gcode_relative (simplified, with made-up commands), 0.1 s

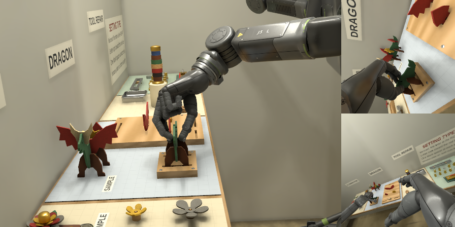R 292 -30 368, 9 89 -45, 99 -14 -8, 96, tips 15 -12 123, 21 106 124, 4 106 125, -13 107 122, -28 104 102. L 469 511 55, -4 60 -80, -99 -11 -3, 10, tips 15 -34 124, 24 -59 125, 6 -59 125, -10 -42 57, -22 -41 52. Base. Camera 301 1262 325, 22 -94 -28, -98 -21 -6

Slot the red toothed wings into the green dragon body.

T2 G91 G1 X1.5 Y-1.7 Z5.4 A0.0 B0.0 C0.0 S15.5
T2 M100 (index) 0.0 -1.0 0.0
T2 M100 (ring) 0.0 -0.9 1.8
T2 M100 (little) 0.9 1.7 3.9
